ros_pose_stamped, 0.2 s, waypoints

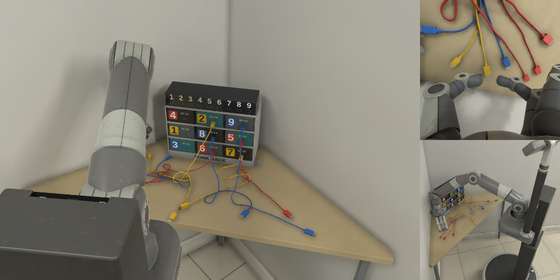R 701 197 53, -10 9 -99, -83 54 13, 25, tips 0 -26 158, 30 123 159, 0 23 160, -30 117 163. Base. Camera -419 -239 955, 80 10 -59, 12 -99 -1
pose: {position: {x: 0.7005, y: 0.1968, z: 0.0528}, orientation: {x: 0.475, y: -0.877, z: -0.062, w: 0.022}}
gripper: {position: 0.0255}
thumb: {thumb_x: 0.0000, thumb_y: -0.0262, thumb_z: 0.1583}
index: {index_x: 0.0303, index_y: 0.1227, index_z: 0.1589}
middle: {middle_x: 0.0000, middle_y: 0.0226, middle_z: 0.1601}
ring: {ring_x: -0.0303, ring_y: 0.1175, ring_z: 0.1632}
base: {forward: 0.0000, left: 0.0000, turn_left: 0.000}

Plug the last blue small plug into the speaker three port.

pose: {position: {x: 0.6938, y: 0.1809, z: 0.0707}, orientation: {x: 0.342, y: -0.937, z: -0.066, w: -0.009}}
gripper: {position: 0.0256}
thumb: {thumb_x: 0.0000, thumb_y: -0.0259, thumb_z: 0.1585}
index: {index_x: 0.0303, index_y: 0.1254, index_z: 0.1562}
middle: {middle_x: 0.0000, middle_y: 0.0229, middle_z: 0.1602}
ring: {ring_x: -0.0303, ring_y: 0.1243, ring_z: 0.1566}
base: {forward: 0.0001, left: 0.0000, turn_left: 0.000}
